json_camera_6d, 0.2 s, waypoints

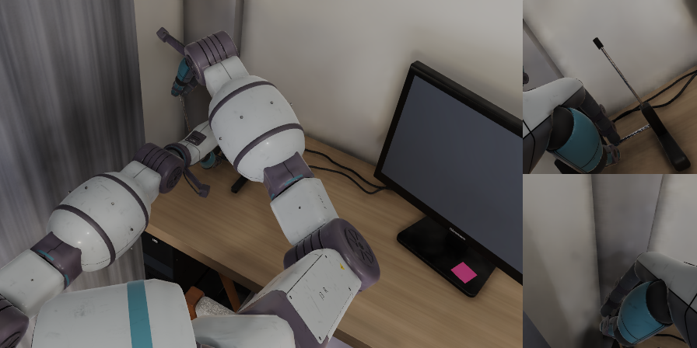R -187 -198 1240, -55 46 69, 37 -61 70, 0, tips 22 49 153, 30 70 155, 6 67 154. L -102 -45 1313, 17 28 95, -43 88 -18, 1, tips 22 -46 153, 31 -67 155, 6 -68 154. Camera 944, 9 -70 -71
{"right": {"position": [-0.187, -0.198, 1.240], "rotation": [-0.749, -0.641, -0.170, 0.365, -0.613, 0.701], "gripper": 0.000, "thumb": [0.022, 0.049, 0.153], "index": [0.030, 0.070, 0.155], "middle": [0.006, 0.067, 0.154]}, "left": {"position": [-0.102, -0.045, 1.313], "rotation": [0.885, 0.379, -0.268, -0.433, 0.883, -0.180], "gripper": 0.001, "thumb": [0.022, -0.046, 0.153], "index": [0.031, -0.067, 0.155], "middle": [0.006, -0.068, 0.154]}}

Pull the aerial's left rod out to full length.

{"right": {"position": [-0.189, -0.210, 1.230], "rotation": [-0.749, -0.640, -0.171, 0.365, -0.613, 0.701], "gripper": 0.000, "thumb": [0.023, 0.059, 0.150], "index": [0.030, 0.063, 0.153], "middle": [0.006, 0.066, 0.153]}, "left": {"position": [-0.102, -0.045, 1.314], "rotation": [0.885, 0.379, -0.269, -0.433, 0.883, -0.180], "gripper": 0.000, "thumb": [0.023, -0.060, 0.148], "index": [0.030, -0.057, 0.151], "middle": [0.006, -0.065, 0.152]}}
